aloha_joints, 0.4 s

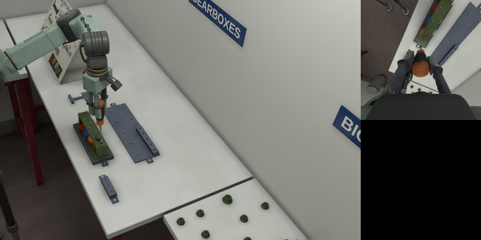R joints 15 110 67 101 -115 -108 138, 377 -416 1043, 0 0 -100, 99 13 0, 31. Torso joints 614. Base. Camera -321 -1193 1921, 63 41 -66, 61 -79 9
[0.262, 1.911, 1.161, 1.766, -2.005, -1.880, 2.414, 0.26, 0.614, 0.000, 0.000, 0.000]

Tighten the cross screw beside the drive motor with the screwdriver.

[0.253, 1.932, 1.170, 1.762, -2.022, -1.865, 2.363, 0.01, 0.614, 0.000, 0.000, 0.000]
